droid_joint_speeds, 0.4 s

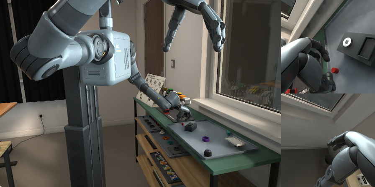R joints -1 81 41 103 -102 95 -165, 456 -441 523, 0 0 -100, 98 -18 0, 96, tips 17 -13 122, 29 106 123, 6 107 125, -18 107 121. L joints -9 51 -38 107 -10 -80 88, 404 392 36, -14 24 -96, -73 -68 -6, 13, tips 17 -25 107, 26 -67 109, 6 -43 75, -13 -40 67. Torso joints 807. Base. Camera 465 -928 515, -25 94 -21, 97 26 -2

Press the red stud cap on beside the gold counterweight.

[0.00, 0.00, 0.00, 0.00, 0.00, 0.00, 0.00, 0.00, 0.000, 0.000, 0.000, 0.000, 0.000, 0.000, 0.000, 0.000, 0.000, 0.000, 0.000, 0.000, 0.00, -0.07, -0.06, -0.23, -0.09, 0.19, 0.07, 0.85, 0.000, 0.000, 0.000, 0.000, 0.000, 0.000, 0.000, 0.000, 0.000, 0.000, 0.000, 0.000, 0.000, 0.000, 0.000, 0.000]
